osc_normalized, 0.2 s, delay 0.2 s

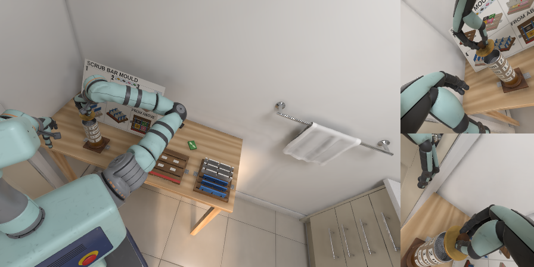R 448 -239 237, 0 0 -100, 94 35 0, 12, tips 13 27 104, 18 51 105, 3 53 105. L 390 -101 235, 0 0 -100, -91 40 0, 70, tips 12 2 104, 18 -81 105, 3 -81 105. Base. Camera -186 -141 893, 36 -53 -77, -62 -75 23

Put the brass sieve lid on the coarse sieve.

[0.001, -0.001, -0.076, 0.000, 0.000, 0.000, 1.00, 0.000, 0.000, 0.000, 0.000, 0.000, 0.000, 0.000, 0.000, 0.000, 0.000, 0.000, 0.000, 0.000, 0.000, 0.000, -0.74, 0.000, 0.000, 0.000, 0.000, 0.000, 0.000, 0.000, 0.000, 0.000, 0.000, 0.000, 0.000]
